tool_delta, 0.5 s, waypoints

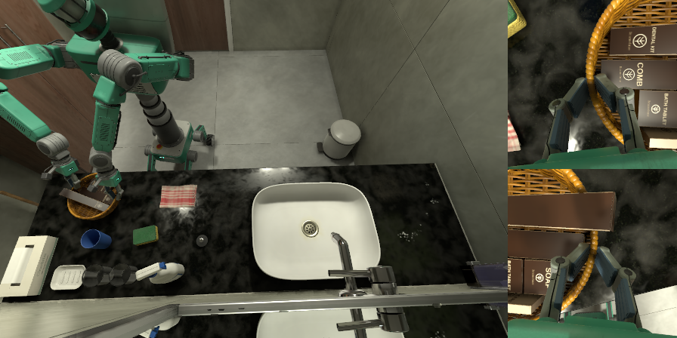R -796 969 379, -7 89 -45, -90 14 42, 9. L -600 969 325, -9 89 -46, -99 -5 10, 9. Base. Camera 1845, 1 90 43, 100 -1 0

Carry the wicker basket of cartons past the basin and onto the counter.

R484505531500500501491 L483499531500500499491 B500501500
